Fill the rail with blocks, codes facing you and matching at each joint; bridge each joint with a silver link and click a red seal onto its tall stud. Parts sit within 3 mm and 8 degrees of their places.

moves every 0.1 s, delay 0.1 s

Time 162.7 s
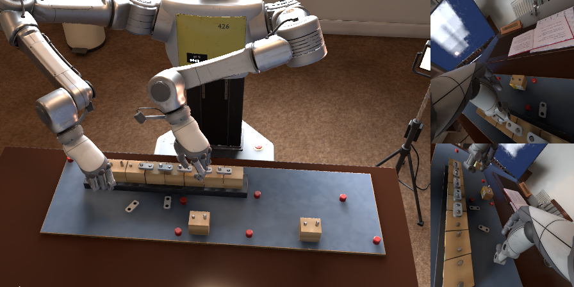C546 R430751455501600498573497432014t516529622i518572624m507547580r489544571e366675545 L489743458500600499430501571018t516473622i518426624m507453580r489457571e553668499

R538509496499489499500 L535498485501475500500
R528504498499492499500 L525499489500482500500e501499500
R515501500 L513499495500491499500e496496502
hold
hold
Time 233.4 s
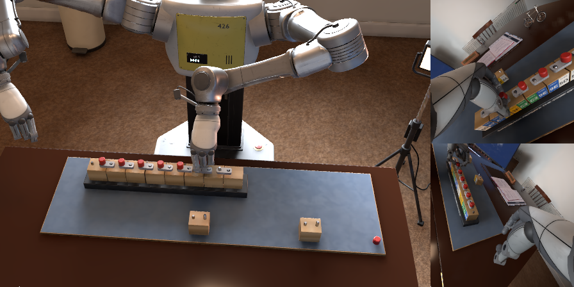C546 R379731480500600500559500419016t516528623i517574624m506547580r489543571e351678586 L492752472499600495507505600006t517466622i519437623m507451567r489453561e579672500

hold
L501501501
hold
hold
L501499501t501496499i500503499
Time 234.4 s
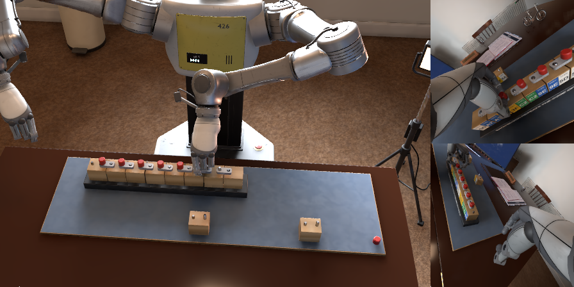C546 R379731481500600500559500419016t516528623i517574624m506547580r489543571e351678586 L492754472499600495507505600008t517467622i519435624m507451567r489453561e578673499

L501497501t500503500i500497500
L501493501t499506500i499491500m500501504r500501503
L505481499t499505500i499493500m500502507r500501505
L511468497t500502500m500502508r500501506e512479513
L524464492t500499500m499501508r500501506e525477519
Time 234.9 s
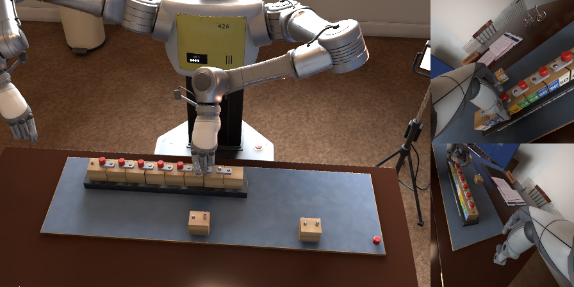C546 R379731480500600500559500419016t516528623i517574624m506547580r489543571e351678586 L492751472499600495507505600016t516472622i518428624m507453571r489454563e580671500

L537468487m499500506r500502505
L547479483r500502504
L552488481m500499502
L553497480500500499500e542507521
L552501480r500500501e538510520
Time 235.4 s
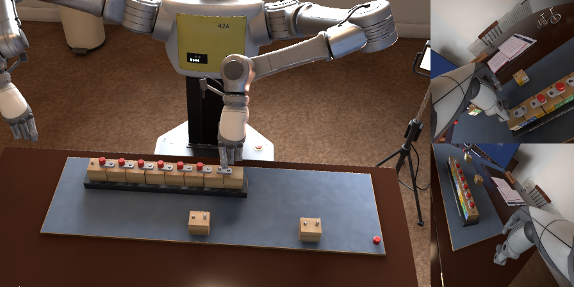C546 R379731480500600500559500419016t516528623i517574624m506547580r489543571e351677586 L512737464499600495507505600015t516471622i518427624m506453580r489456571e600666512

L552504481e537511521
L552507481e534512521
L553509481e530513520
L552510480e527514519
L551511481e524513518
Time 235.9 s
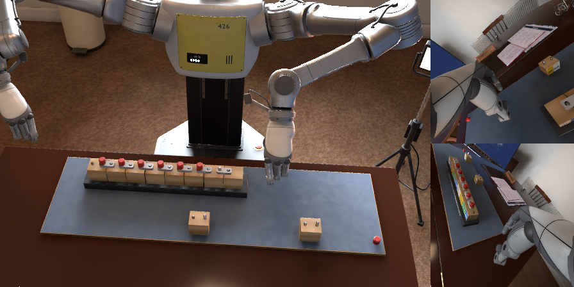C546 R379731481500600500559500419016t516528623i517574624m506547580r489543571e351678586 L540740453500600495508505600015t516471622i518427624m507453580r489456571e620671524

L551512481e521512517
L551513481e518511516
L552514481e515511514
L551513481e513510512
L550513482e510509509
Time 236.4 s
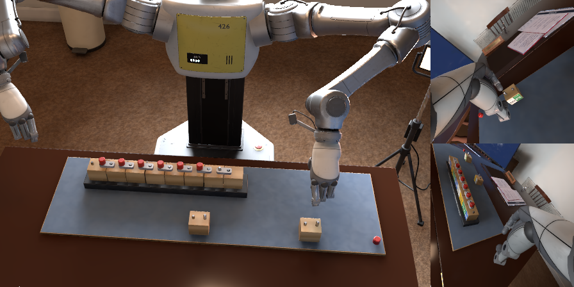C546 R379731481500600500559500419016t516528623i517574624m506547580r489543571e351678586 L567747442500600496508504600015t516471622i518427624m507453580r489456571e631678533

L551512482e507507506
L551511481
L550509481
L547507482
L539504486
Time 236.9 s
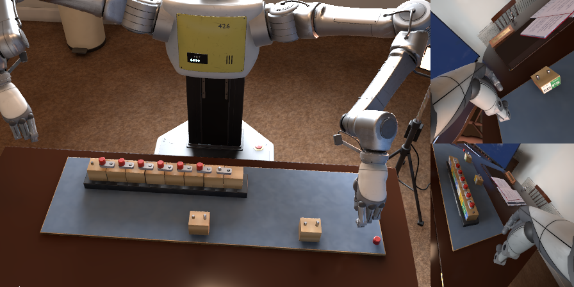C546 R379731481500600500559500419016t516528623i517574624m506547580r489543571e351678586 L594754432500600496508504600015t516471622i518427624m507453580r489456571e635681537

L528501490
L515499495
hold
hold
hold
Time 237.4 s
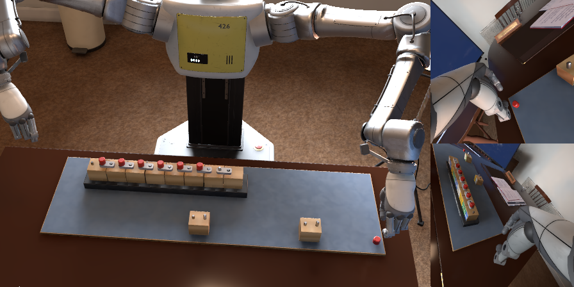C546 R379731480500600500559500419016t516528623i517574624m506547580r489543571e351678586 L607755427500600495508505600015t516471622i518427624m507453580r489456571e635683537

L500511501
L500524501
L500534501e498513490
L500536501500500501500e497513489
L500530501
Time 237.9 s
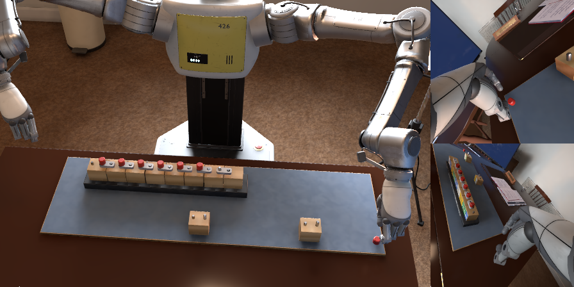C546 R379731480500600500559500419016t516528623i517574624m506547580r489543571e351678586 L607764427500600495507505600015t516471622i518427624m507453580r489456571e635686535

L500520501
L500509501
hold
hold
Li499500500
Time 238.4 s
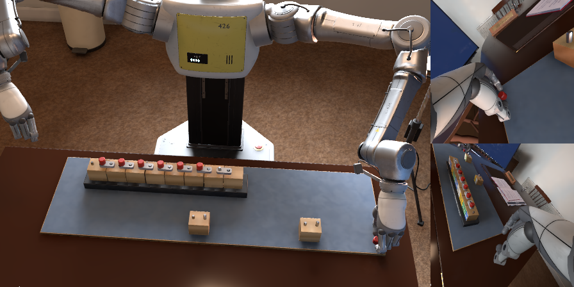C546 R379731481500600500559500419016t516528623i517574624m506547580r489543571e351678586 L607774427499600495507505600015t516471622i518427624m507453580r489456571e635690533

Lt500499501i500502500
L500501501500499500500t500496501i500505500
hold
Lt501496500i501505500
Lt501495500i501505500
Li501505500
Lt501496500i500505500
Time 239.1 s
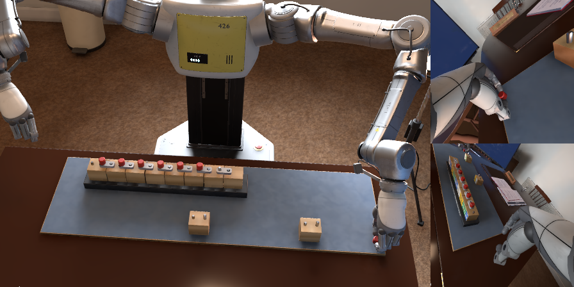C546 R379731481500600500559500419016t516528623i517574624m506547580r489543571e351678586 L607773427499600496507505600010t517469622i519432624m507453580r489456571e635690533

Lt501496500i500505500
Lt500499500i500502499
Lt500497499i501504498m500500498r500500498
L500498502t500495498i501506497m500500496r500500497
L500493502t500495499r500500497
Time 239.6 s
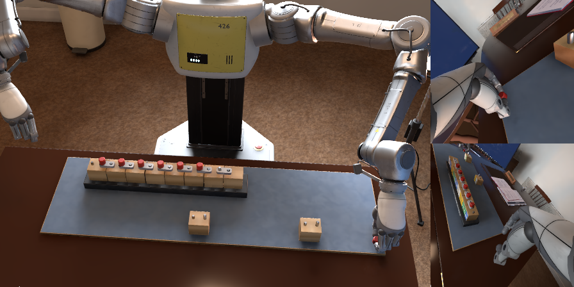C546 R379731481500600500559500419016t516528623i517574624m506547580r489543571e351678586 L607773426499600495507505600006t517466622i519435624m507453580r489456571e635690533

L501487501t500495499m500500497r500500497
L499484502t500495499m500500497r500500497
L489483506t500494498m500500497r500500497
L477483510
L466483515t500495498m500500497r500499497
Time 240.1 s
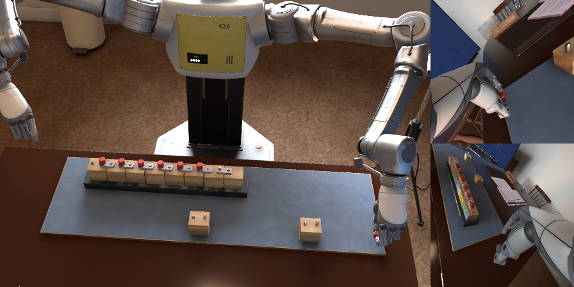C546 R379731480500600500559500419016t516528623i517574624m506547580r489543571e351678586 L605768428499600495507505600005t517465622i519436623m507453574r489456566e635688534

L457484520e498492501
L453486522t500495499m500500497r500499497e496491498
L452487522t500495499m500500497r500499497
L452489521
L452490521
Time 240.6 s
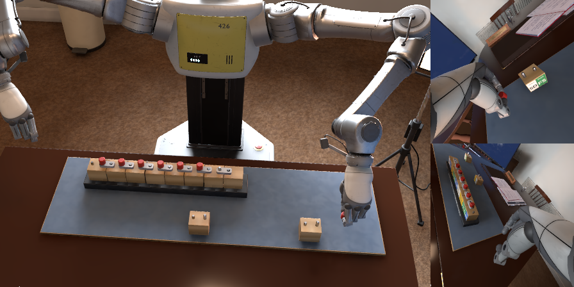C546 R379731481500600500559500419016t516528623i517574624m506547580r489543571e351678586 L583760437500600495506505600005t517465622i519436623m507453570r489455562e635684535

L452489522t500495498m500499499r500499499
L452490522e485492484
L452490522
L452490522
L453491522
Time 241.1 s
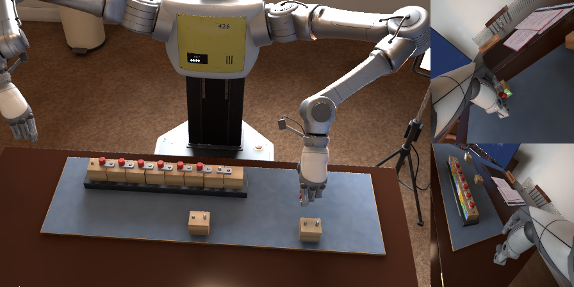C546 R379731481500600500559500419016t516528623i517574624m506547580r489543571e351678586 L557755449499600495506505600006t517465621i519436623m507452568r489454560e629681528

L453492522e475492477
L452492522t500495499e471490476
L452491522e467491475
L452492522e465491475
L453493522e462491476
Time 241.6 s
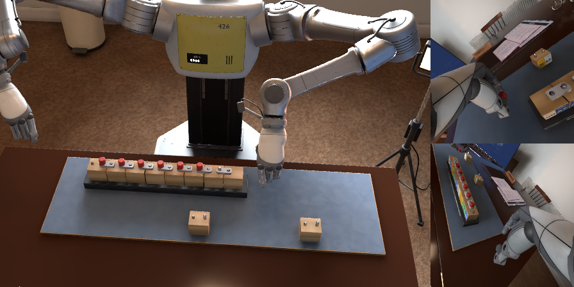C546 R379731480500600500559500419016t516528623i517574624m506547580r489543571e351678586 L531750460499600495506505600006t517465622i519436623m507452568r489454560e615677517

L454495521500501500500e459493477
L458497520e461494480
L468501515t500495499e468497484
L479504510t500495499
L490503505t500495498
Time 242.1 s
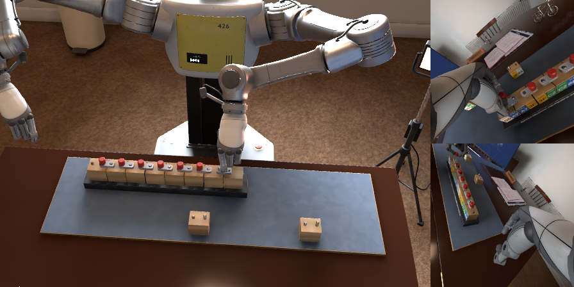C546 R379731480500600500559500419016t516528623i517574624m506547580r489543571e351677586 L508749470500600495507505600006t517465622i519436623m507452568r489454560e596673506

Lt500495498
Lt500495498
Lt500495499
Lt500495499
Lt500495499
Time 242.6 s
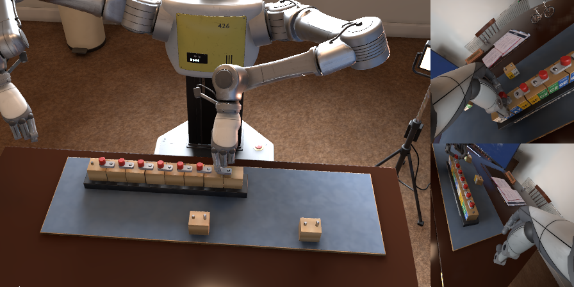C546 R379731481500600500559500419016t516528623i517574624m506547580r489543571e351677586 L505750471500600495507505600006t517465622i519436623m507452568r489454560e593673504

Lt500495499
L502499501t500495498
Lt500495498
Lt500495498
Lt500495499
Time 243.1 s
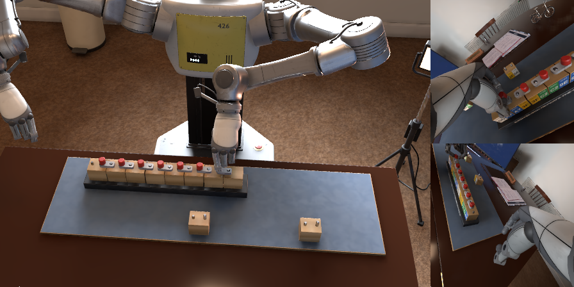C546 R379731481500600500559500419016t516528623i517574624m506547580r489543571e351677586 L505750471499600495507505600006t517465622i519436623m507452568r489454560e593673504

Lt499495499
L501501501t499495499
L501503501t500495499
L500505501t500495498
L500507501t500494498
